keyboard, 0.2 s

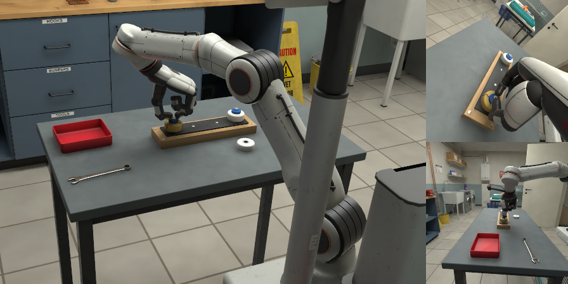R -72 721 1421, 0 100 -1, 90 0 43, 0, tips 24 52 155, 26 80 157, 9 62 94, -14 58 84, -30 58 76. Camera 791, 3 49 87, 100 -6 0

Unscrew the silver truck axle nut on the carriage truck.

> d1 q13 middle 0 0 -1 ring 0 0 -1 little 0 0 -1
